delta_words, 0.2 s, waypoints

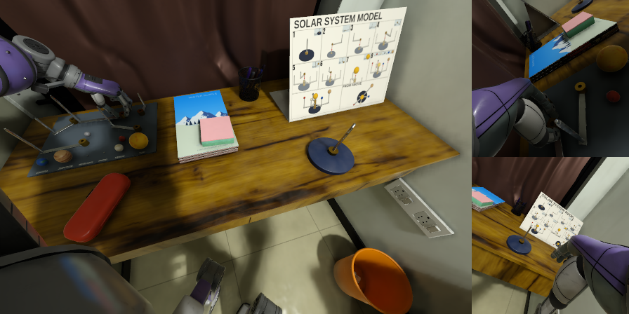R 431 218 2, -2 97 26, -9 -26 96, 96, tips 15 -12 123, 21 106 124, 4 106 125, -13 107 122. L -408 385 464, 0 100 0, -92 0 -38, 14, tips 15 -30 124, 23 -59 125, 6 -59 124, -10 -42 57. Base. Head 30 55. Camera 418, 0 82 57, 100 0 0

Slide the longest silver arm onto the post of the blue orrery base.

R right 0 L right 4 up 29 near 1 tipaway 0 close 14t502481494i498510496m500507497r500500499 B500500500
